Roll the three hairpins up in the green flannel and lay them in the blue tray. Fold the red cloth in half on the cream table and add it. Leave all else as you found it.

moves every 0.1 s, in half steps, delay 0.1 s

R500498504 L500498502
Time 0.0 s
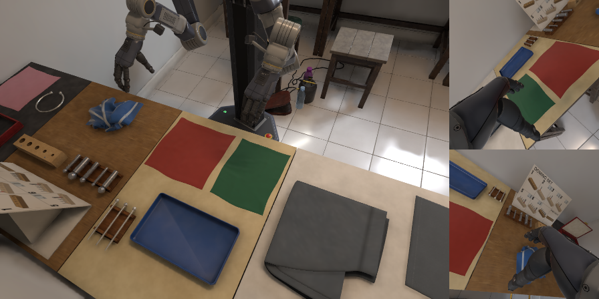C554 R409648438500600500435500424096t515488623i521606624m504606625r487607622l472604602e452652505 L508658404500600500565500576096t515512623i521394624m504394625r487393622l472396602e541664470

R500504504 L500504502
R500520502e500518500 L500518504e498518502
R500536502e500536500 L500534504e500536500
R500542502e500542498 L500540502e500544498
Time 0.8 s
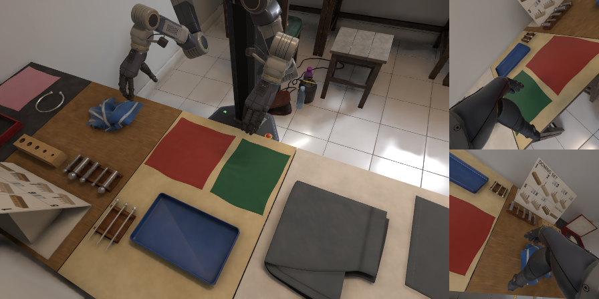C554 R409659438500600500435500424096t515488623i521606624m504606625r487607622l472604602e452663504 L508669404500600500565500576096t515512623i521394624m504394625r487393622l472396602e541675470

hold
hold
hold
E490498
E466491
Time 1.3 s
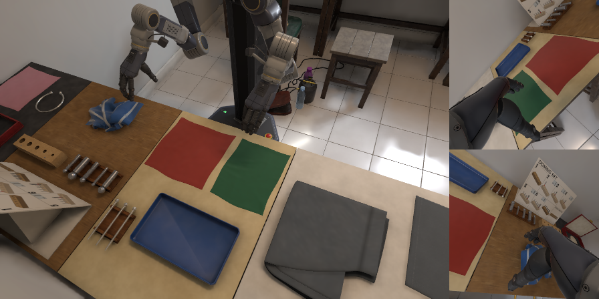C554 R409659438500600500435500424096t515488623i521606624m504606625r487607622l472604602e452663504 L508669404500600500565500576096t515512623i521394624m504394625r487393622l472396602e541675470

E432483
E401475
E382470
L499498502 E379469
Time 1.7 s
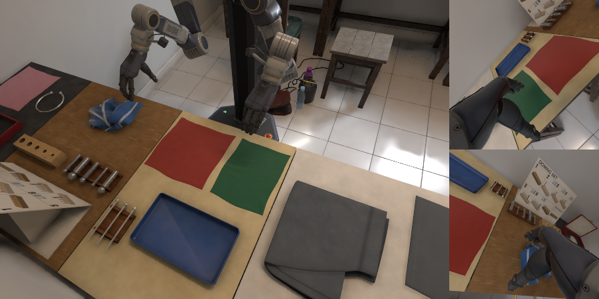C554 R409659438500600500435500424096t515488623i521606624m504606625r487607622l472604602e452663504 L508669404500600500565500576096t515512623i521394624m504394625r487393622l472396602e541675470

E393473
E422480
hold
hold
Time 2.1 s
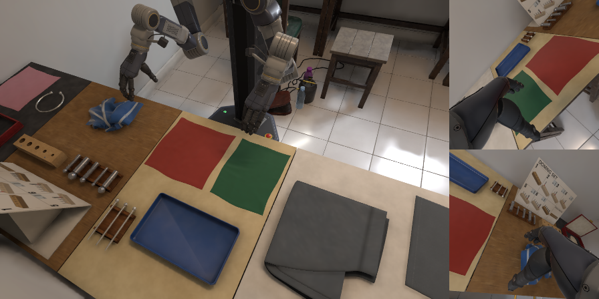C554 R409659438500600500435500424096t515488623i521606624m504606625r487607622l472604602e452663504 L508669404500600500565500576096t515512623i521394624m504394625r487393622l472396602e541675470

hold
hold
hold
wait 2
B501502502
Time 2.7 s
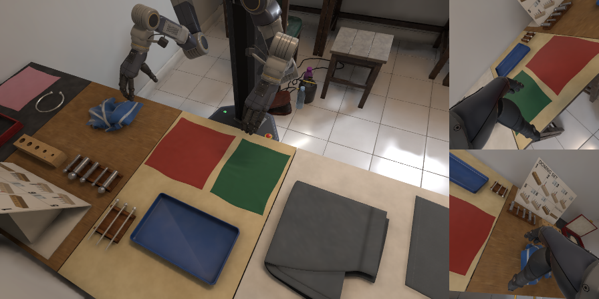C554 R409659438500600500435500424096t515488623i521606624m504606625r487607622l472604602e452663504 L508669404500600500565500576096t515512623i521394624m504394625r487393622l472396602e541675470

B506508508
B514518518
B521528527
B527537535
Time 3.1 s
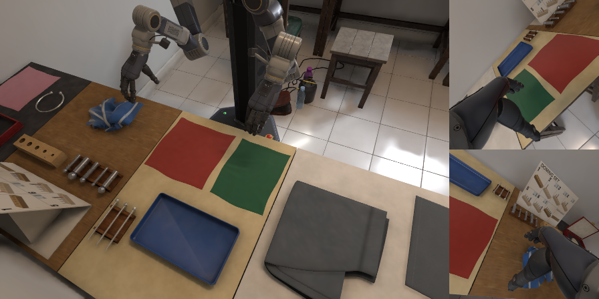C554 R414658430500600500438500422096t515488623i521606624m504606625r487607622l472604602e456663494 L514668399500600500562500578096t515512623i521394624m504394625r487393622l472396602e546675464

B532543542
B535548547
B536551549
B536551549
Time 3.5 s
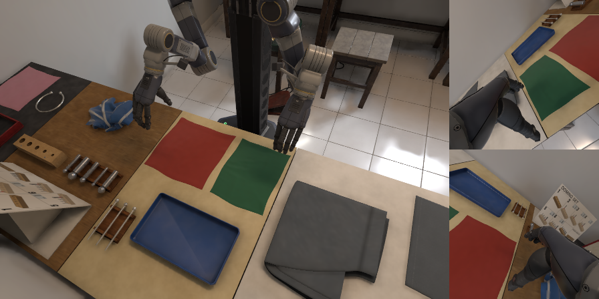C554 R434659396500600500449500414096t515488623i521606624m504606625r487607622l472604602e468663465 L538669379500600500551500586096t515512623i521394624m504394625r487393622l472396602e562675447

B535549548
B533546544
B529540539
B524532532
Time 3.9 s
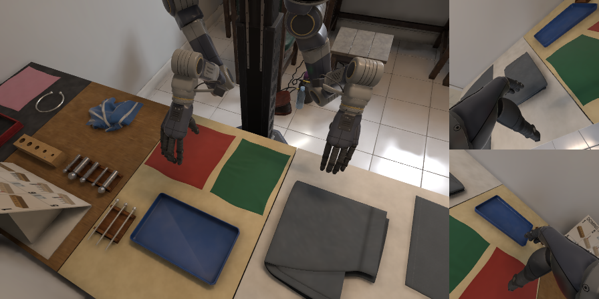C554 R462659364500600500461500408096t515488623i521606624m504606625r487607622l472604602e484663438 L566669362500600500539500592096t515512623i521394624m504394625r487393622l472396602e579675434

L497496506 B518523523
B511514514
hold
hold
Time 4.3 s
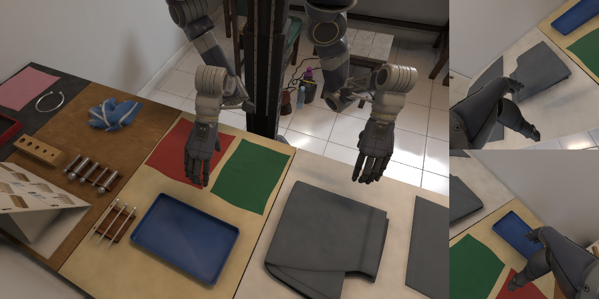C554 R475659351500600501467500405096t515488623i521606624m504606625r487607622l472604602e490663430 L579669356500600500533500594096t515512623i521394624m504394625r487393622l472396602e586675430

hold
hold
R503500497
hold
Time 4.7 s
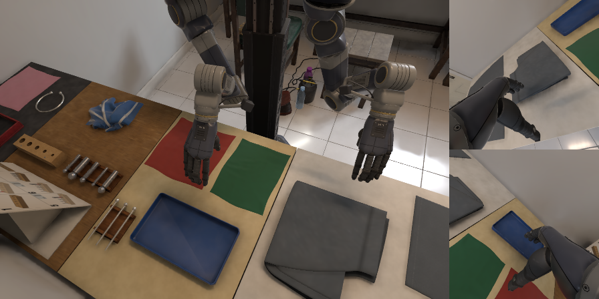C554 R474659352500600500467500406096t515488623i521606624m504606625r487607622l472604602e490663430 L578669357500600500533500594096t515512623i521394624m504394625r487393622l472396602e586675430

hold
hold
hold
hold
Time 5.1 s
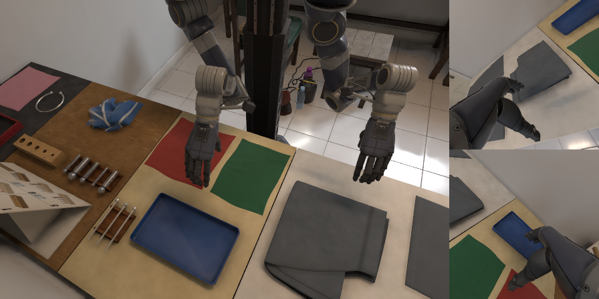C554 R474658352500600500467500406096t515488623i521606624m504606625r487607622l472604602e490663430 L579669356500600500533500594096t515512623i521394624m504394625r487393622l472396602e586675430

hold
Ri499500500m500490500r500497501
Ri497500500m500466493r500476499l501488505
Ri495500500m501446471r501442481l505457504
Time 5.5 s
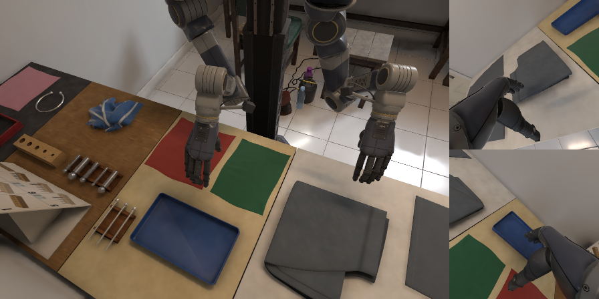C554 R474659352500600500467500406095t515488623i520606624m504591624r487598623l472601604e490663430 L579669356500600500533500594096t515512623i521394624m504394625r487393622l472396602e586675430

Ri495500500m502453457r502442455l507438480
Rm501476463r503465451l505453456
Rl502481459
Rm501498493l500499478
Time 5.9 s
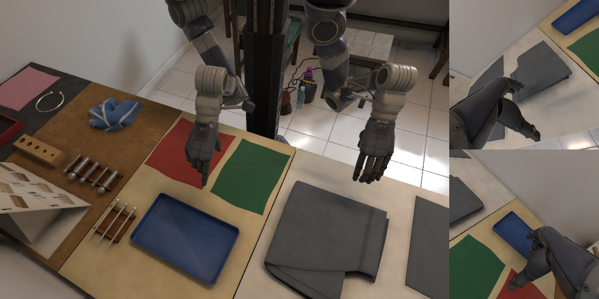C554 R474658352500600500467500406072t515488623i515605624m506544579r490539572l478538568e490663430 L579669356500600500533500594096t515512623i521394624m504394625r487393622l472396602e586675430

Rm501499495r500500495l501500494
Rr500501496l501501497
R498498501m500500498l501500498
R500494496498504496500
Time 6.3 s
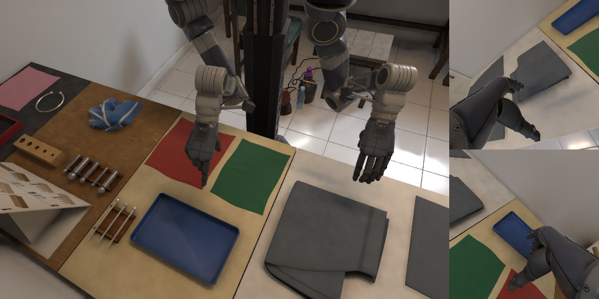C554 R474658352500600500467500406072t515488623i515605624m507543574r490540567l479539560e490662429 L579669356500600500533500594096t515512623i521394624m504394625r487393622l472396602e586675430

R502488486497508493500l500500499e489496485
R502484479493510490500e478496477
R500480471492514488500e474494472
R499476465493520484500e468490464
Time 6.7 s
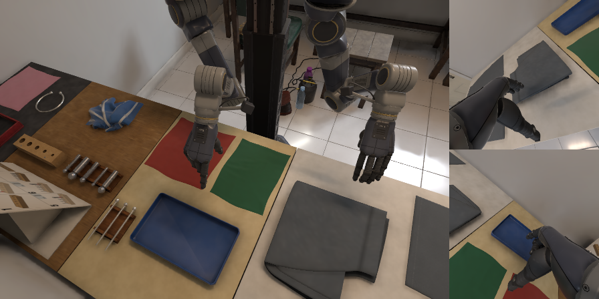C554 R475655347507600496460499408072t515488623i515605624m506543574r490540566l479539559e486661425 L579669356500600500533500594096t515512623i521394624m504394625r487393622l472396602e586675430

R495474460493524481500e458486460
R486476456493526479500e450484459
R477478455493532479500e441484459
R467482456493536481500e431482459
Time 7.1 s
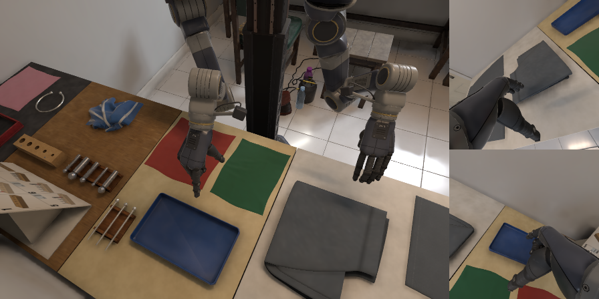C554 R473650336520597488441502419072t515488623i515605624m506543574r490540566l479539559e476658416 L579669356500600500533500594096t515512623i521394624m504394625r487393622l472396602e586675430

R454490457496540482500e423480462
R439498462499546483500e417478468
R422508470500550485500e409476474
R408518476500554487500e405476484
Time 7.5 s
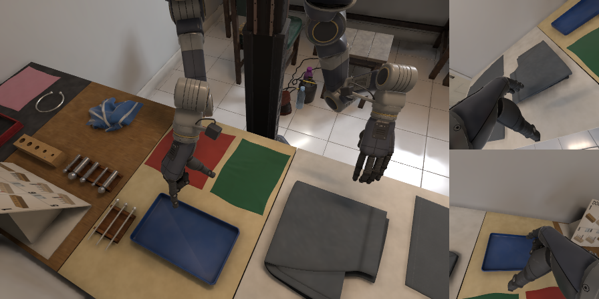C554 R460650327526594479418510443072t515488623i515605624m506543574r490540566l479539559e457653409 L579669356500600500533500594096t515512623i521394624m504394625r487393622l472396602e586675430

R392526486501558488500e405474491
R382530497503560492500e407472499
R374534509504560494500e408472507
R370536520503560497500e415474512
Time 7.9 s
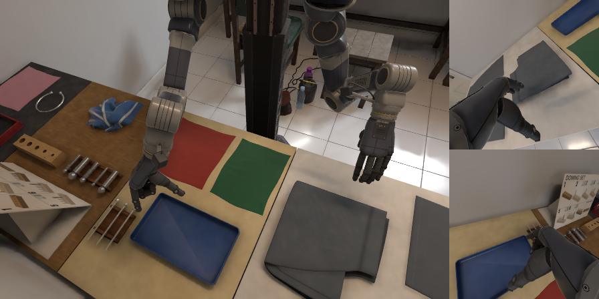C554 R435657325520594471403516485072t515488623i515605624m506543574r490540566l479539559e436647409 L579669356500600500533500594096t515512623i521394624m504394625r487393622l472396602e585675430

R371536531504558498500e424476517
R381534537503554501500e432476520
R393528540502550504500e444478521
R410522539502542504500e456482518
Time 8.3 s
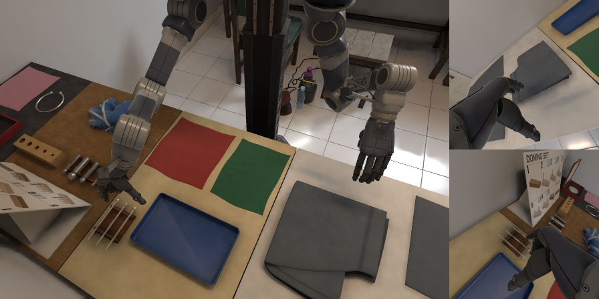C554 R408665332507594467405516526072t515488623i515605624m506543574r490540566l479539559e421643414 L579669356500600500533500594096t515512623i521394624m504394625r487393622l472396602e585675430

R430516534502532504500e465486516
R451512527501522502500e476490511
R474504516501512502500
R493500508
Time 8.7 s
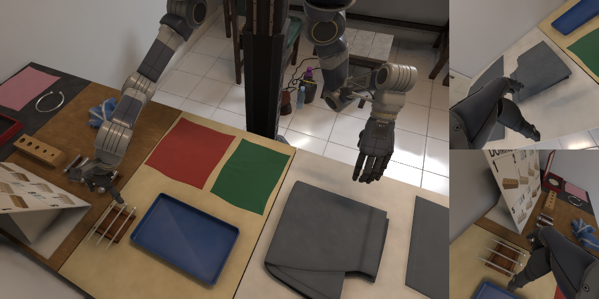C554 R396668338499595468411514543072t515488623i515605624m506543574r490540566l479539559e415641417 L579669356500600500533500594096t515512623i521394624m504394625r487393622l472396602e586675430

hold
R501500502
hold
hold
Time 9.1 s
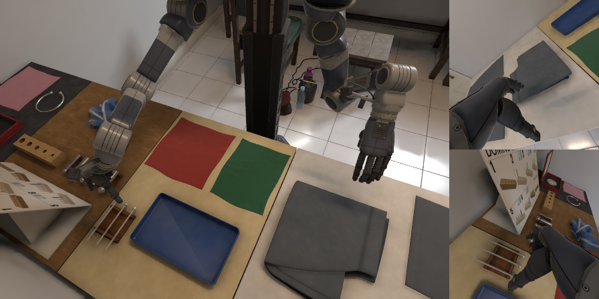C554 R395668338499595468411514543072t515488623i515605624m506543574r490540566l479539559e416641417 L579669356500600500533500594096t515512623i521394624m504394625r487393622l472396602e586675430

R501498502
hold
R502496504
hold
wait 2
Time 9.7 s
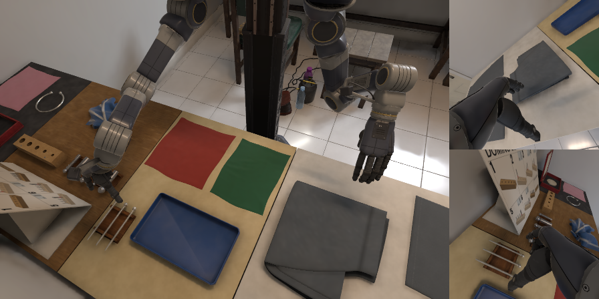C554 R396667338499595468411514543072t515488623i515605624m506543574r490540566l479539559e416641417 L579669356500600500533500594096t515512623i521394624m504394625r487393622l472396602e586675430

R498504501t500502501i500494502
R496506502t500510501i500484500
R496508502t500512501i500484498
R495508502t500513501i500489494
R495508502i501488483
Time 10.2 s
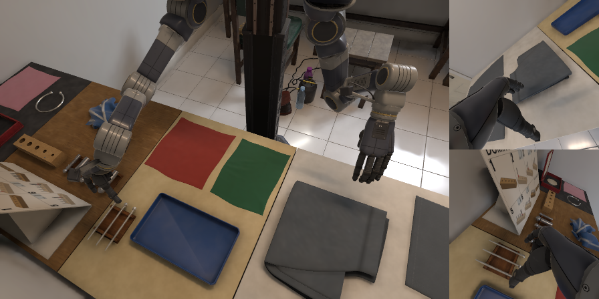C554 R395669338499595468411514543053t515497624i515588623m506543574r490540566l479539559e416642417 L579669356500600500533500594096t515512623i521394624m504394625r487393622l472396602e586675430

R496508500i501489486
R493512499t500501497i501491491
R491516500t500505493i501491498
R489518501t501510485i502488500
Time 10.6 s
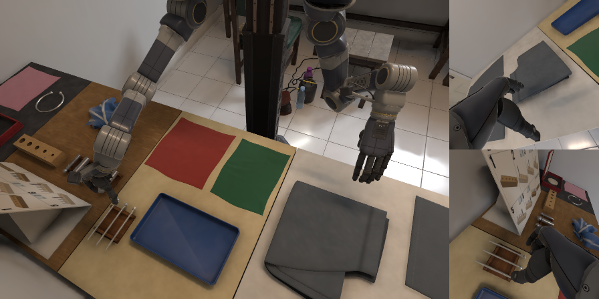C554 R393672338499595468411514543039t515505624i516574608m506543574r490540566l479539559e416642417 L579669356500600500533500594096t515512623i521394624m504394625r487393622l472396602e586675430

R491518500t501510484i501495500
R492518502t500509489i500495500
R489518501t500509495
R489518501t501511499
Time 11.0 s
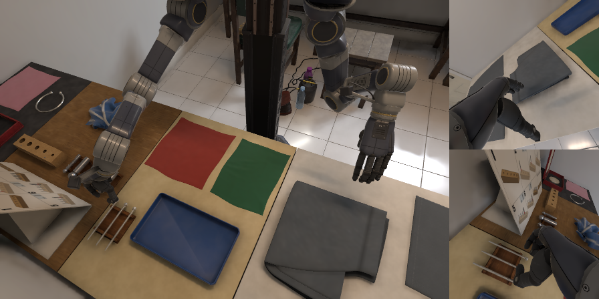C554 R391676337499595468411514543021t516518607i517565608m506543574r490540566l479539559e416643418 L579669356500600500533500594096t515512623i521394624m504394625r487393622l472396602e586675430

R489518501t501511500
R491518500t500499500i500497499r500500499
R491518500499500498500t500499500i500500499r499500500
R491518500t501501500r500501500
